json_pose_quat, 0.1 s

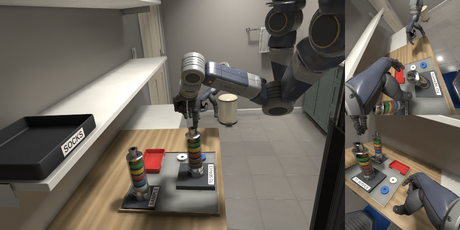R 374 -268 180, -9 41 -91, 98 21 0, 44, tips 15 7 125, 16 87 126, 6 44 74, -10 40 66, -21 39 60. L 423 -3 286, 0 0 -100, -35 94 0, 72, tips 15 -3 124, 24 -90 125, 6 -90 125, -10 -40 66, -21 -40 59. Base. Camera 346 735 632, 18 -90 -40, -98 -15 -10
{"right": {"position": [0.374, -0.268, 0.180], "rotation": [0.167, -0.614, -0.760, -0.135], "gripper": 0.044, "thumb": [0.015, 0.007, 0.125], "index": [0.016, 0.087, 0.126], "middle": [0.006, 0.044, 0.074], "ring": [-0.010, 0.040, 0.066], "little": [-0.021, 0.039, 0.060]}, "left": {"position": [0.423, -0.003, 0.286], "rotation": [0.001, -0.179, 0.984, 0.000], "gripper": 0.072, "thumb": [0.015, -0.003, 0.124], "index": [0.024, -0.090, 0.125], "middle": [0.006, -0.090, 0.125], "ring": [-0.010, -0.040, 0.066], "little": [-0.021, -0.040, 0.059]}, "base": [0.000, 0.000, 0.000]}

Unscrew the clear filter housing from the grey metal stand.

{"right": {"middle": [0.007, 0.044, 0.074], "little": [-0.021, 0.039, 0.059]}, "left": {"position": [0.423, -0.017, 0.278], "rotation": [0.000, -0.102, 0.995, 0.000], "ring": [-0.010, -0.041, 0.066]}}
